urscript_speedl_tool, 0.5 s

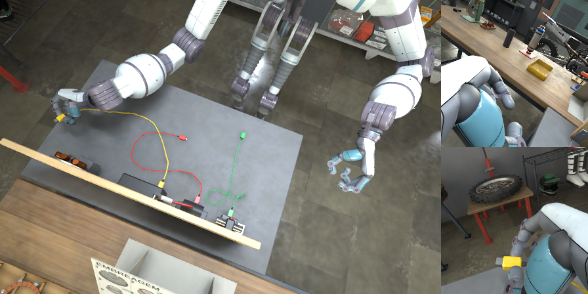R -525 843 400, -53 73 -44, -64 -1 77, 3, tips 24 41 133, 31 73 136, 9 56 79. L 448 746 163, -73 57 -37, -45 0 90, 12, tips 24 -36 134, 26 -81 135, 8 -54 93. Camera 935, 8 94 34, 100 -8 0

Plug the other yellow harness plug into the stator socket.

speedl(in_tool([-0.076, -0.221, -0.023, 0.37, -0.25, -0.44]), a=5) # right
rq_move(255) # right
set_thumb([0.003, 0.001, 0.002]) # right
set_index([0.000, 0.000, 0.000]) # right
set_middle([0.000, 0.000, 0.000]) # right
speedl(in_tool([0.000, 0.000, 0.000, 0.00, 0.00, 0.00]), a=5) # left
rq_move(230) # left
set_thumb([0.000, 0.000, 0.000]) # left
set_index([0.000, 0.000, 0.000]) # left
set_middle([0.000, 0.000, 0.000]) # left
